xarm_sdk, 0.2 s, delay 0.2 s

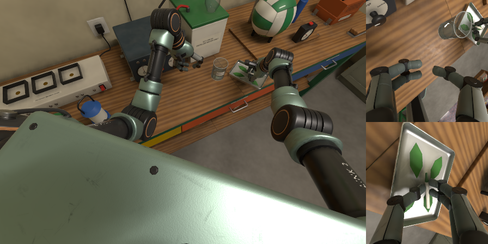R 763 -128 25, 47 17 -86, 87 4 49, 4, tips 0 -10 145, 12 11 147, -12 11 146. L 591 147 139, 22 -31 -92, 11 -93 34, 18, tips 0 18 129, 12 -17 131, -12 -17 131. Camera 112 20 660, 39 13 -91, 32 -95 0
right.set_servo_cartesian([763.1, -128.1, 25.2, 150.7, -7.6, 96.8])
right.set_gripper_position(27)
right.move_thumb(0.0, -10.4, 145.5)
right.move_index(11.5, 10.8, 146.7)
right.move_middle(-11.5, 10.7, 146.4)
left.set_servo_cartesian([590.9, 146.7, 139.4, 159.8, -10.2, 10.2])
left.set_gripper_position(121)
left.move_thumb(0.0, 18.4, 129.5)
left.move_index(11.5, -16.7, 130.8)
left.move_middle(-11.5, -16.7, 130.7)

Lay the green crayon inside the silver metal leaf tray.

right.set_servo_cartesian([762.3, -127.9, 25.5, 150.7, -7.6, 96.8])
right.set_gripper_position(60)
right.move_thumb(0.0, -13.3, 145.4)
right.move_index(11.5, 13.6, 146.6)
right.move_middle(-11.5, 13.8, 146.5)
left.set_servo_cartesian([591.1, 146.6, 139.1, 159.8, -10.2, 10.2])
left.set_gripper_position(124)
left.move_thumb(0.0, 19.0, 129.5)
left.move_index(11.5, -16.9, 130.7)
left.move_middle(-11.5, -16.9, 130.6)
